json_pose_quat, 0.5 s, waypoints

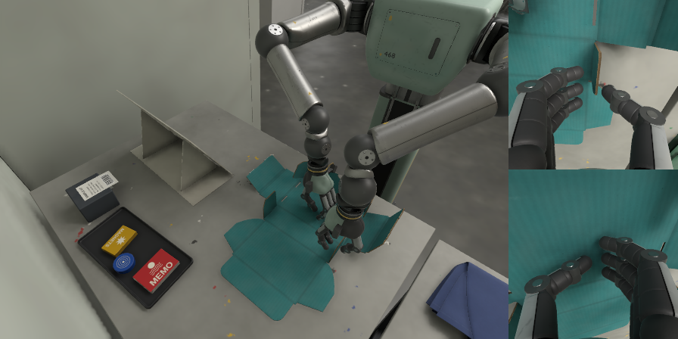R 545 -6 818, 13 23 -96, -3 97 23, 11, tips 0 -11 139, 23 16 144, 0 18 146, -23 18 146. L 651 117 879, -1 0 -100, -2 100 0, 23, tips 0 20 144, 23 -21 146, 0 -21 146, -23 -21 146. Base. Camera 1096 234 1583, -52 -48 -71, -66 75 -3
{"right": {"position": [0.545, -0.006, 0.818], "rotation": [0.067, -0.007, 0.991, 0.117], "gripper": 0.011, "thumb": [0.000, -0.011, 0.139], "index": [0.023, 0.016, 0.144], "middle": [0.000, 0.018, 0.146], "ring": [-0.023, 0.018, 0.146]}, "left": {"position": [0.651, 0.117, 0.879], "rotation": [0.005, 0.010, -1.000, 0.002], "gripper": 0.023, "thumb": [0.000, 0.020, 0.144], "index": [0.023, -0.021, 0.146], "middle": [0.000, -0.021, 0.146], "ring": [-0.023, -0.021, 0.146]}, "base": [0.000, 0.000, 0.000]}

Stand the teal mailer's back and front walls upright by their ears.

{"right": {"position": [0.543, -0.005, 0.802], "rotation": [0.069, -0.007, 0.991, 0.116], "gripper": 0.019, "thumb": [0.000, -0.019, 0.144], "index": [0.023, 0.018, 0.146], "ring": [-0.023, 0.017, 0.147]}, "left": {"position": [0.653, 0.118, 0.859], "rotation": [0.005, 0.009, -1.000, 0.002], "gripper": 0.026, "thumb": [0.000, 0.022, 0.145], "index": [0.023, -0.021, 0.147], "middle": [0.000, -0.021, 0.147], "ring": [-0.023, -0.021, 0.147]}}
